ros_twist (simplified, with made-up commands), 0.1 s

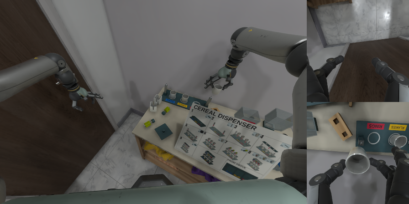R 642 -473 213, 0 0 -100, 37 93 0, 45, tips 0 -33 145, 23 78 145, 0 30 146, -23 77 145. L 605 419 124, 0 0 -100, -74 68 0, 60, tips 0 40 145, 23 -103 129, 0 -38 147, -23 -102 129. Base. Head -3 48. Camera 135 -4 660, 66 -4 -75, -6 -100 0

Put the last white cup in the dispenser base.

right_twist: {linear: {x: 0.081, y: 0.178, z: -0.139}, angular: {x: 0.05, y: -0.01, z: 1.05}}
right_gripper: {position: 0.030}
right_thumb: {thumb_x: 0.000, thumb_y: 0.000, thumb_z: 0.000}
right_index: {index_x: 0.000, index_y: 0.000, index_z: 0.000}
right_middle: {middle_x: 0.000, middle_y: 0.000, middle_z: 0.000}
right_ring: {ring_x: 0.000, ring_y: 0.000, ring_z: 0.000}
left_twist: {linear: {x: 0.000, y: 0.000, z: 0.000}, angular: {x: 0.00, y: 0.00, z: 0.00}}
left_gripper: {position: 0.061}
left_thumb: {thumb_x: 0.000, thumb_y: 0.000, thumb_z: 0.000}
left_index: {index_x: 0.000, index_y: 0.000, index_z: 0.000}
left_middle: {middle_x: 0.000, middle_y: 0.000, middle_z: 0.000}
left_ring: {ring_x: 0.000, ring_y: 0.000, ring_z: 0.000}
cmd_vel: {linear: {x: 0.000, y: 0.000}, angular: {z: 0.00}}
head: {pan: 0.00, tilt: 0.00}
